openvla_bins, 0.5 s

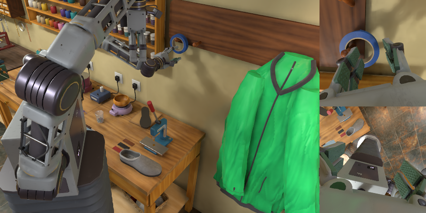R -75 -177 861, -2 82 57, 12 57 -81, 112. L 85 -300 1470, 61 -45 65, 27 89 35, 54. Camera 2002, 2 -82 -57

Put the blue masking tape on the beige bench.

128 128 128 128 128 128 255 148 114 152 128 128 128 123
